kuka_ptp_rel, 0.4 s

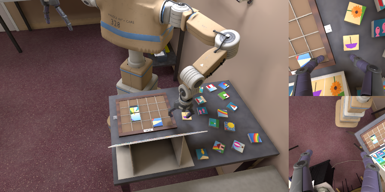R joints 154 16 -122 91 -84 59 60, 351 -209 434, 0 0 -100, 0 100 0, 126, tips 0 -74 146, 0 74 147. L joints 92 66 -113 98 -70 3 55, 314 445 57, -8 -7 -99, -41 91 -3, 68, tips 0 43 146, 0 -42 146. Torso joints 532. Base. Camera 892 550 860, -58 -32 -75, -47 88 -1

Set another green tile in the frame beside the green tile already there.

R: PTP_REL {A1 -0.06, A2 0.01, A3 -0.13, A4 -0.10, A5 0.02, A6 -0.01, A7 -0.14}
L: PTP_REL {A1 0.23, A2 14.90, A3 -0.78, A4 -5.50, A5 1.19, A6 -2.03, A7 -26.26}
L: GRIP(68.1)
